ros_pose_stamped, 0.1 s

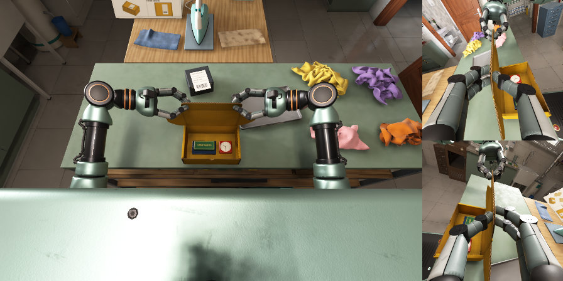R 463 -84 1119, 15 91 -38, 93 0 36, 0, tips 0 -6 145, 12 10 147, -12 8 146. L 465 88 1119, 14 -92 -38, -93 1 -36, 0, tips 0 6 145, 12 -10 147, -12 -8 146. Base. Head 0 66. Camera 114 0 1627, 41 0 -91, 0 -100 0
right_pose: {position: {x: 0.4634, y: -0.0843, z: 1.1190}, orientation: {x: -0.514, y: -0.652, z: -0.487, w: 0.269}}
right_gripper: {position: 0.0000}
right_thumb: {thumb_x: 0.0000, thumb_y: -0.0061, thumb_z: 0.1451}
right_index: {index_x: 0.0115, index_y: 0.0096, index_z: 0.1469}
right_middle: {middle_x: -0.0115, middle_y: 0.0075, middle_z: 0.1464}
left_pose: {position: {x: 0.4648, y: 0.0880, z: 1.1187}, orientation: {x: 0.510, y: -0.655, z: 0.487, w: 0.273}}
left_gripper: {position: 0.0000}
left_thumb: {thumb_x: 0.0000, thumb_y: 0.0061, thumb_z: 0.1451}
left_index: {index_x: 0.0115, index_y: -0.0095, index_z: 0.1469}
left_middle: {middle_x: -0.0115, middle_y: -0.0078, middle_z: 0.1459}
base: {forward: 0.0000, left: 0.0000, turn_left: 0.000}
head: {pan: 0.002, tilt: 1.150}

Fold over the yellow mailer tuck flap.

right_pose: {position: {x: 0.4469, y: -0.0844, z: 1.1126}, orientation: {x: -0.454, y: -0.679, z: -0.544, w: 0.192}}
right_thumb: {thumb_x: 0.0000, thumb_y: 0.0088, thumb_z: 0.1369}
right_index: {index_x: 0.0115, index_y: -0.0033, index_z: 0.1411}
right_middle: {middle_x: -0.0115, middle_y: -0.0040, middle_z: 0.1409}
left_pose: {position: {x: 0.4482, y: 0.0885, z: 1.1123}, orientation: {x: 0.448, y: -0.681, z: 0.545, w: 0.195}}
left_thumb: {thumb_x: 0.0000, thumb_y: -0.0097, thumb_z: 0.1367}
left_index: {index_x: 0.0115, index_y: 0.0042, index_z: 0.1413}
left_middle: {middle_x: -0.0115, middle_y: 0.0025, middle_z: 0.1412}
base: {forward: -0.0001, left: 0.0000, turn_left: 0.000}
head: {pan: 0.004, tilt: 1.150}
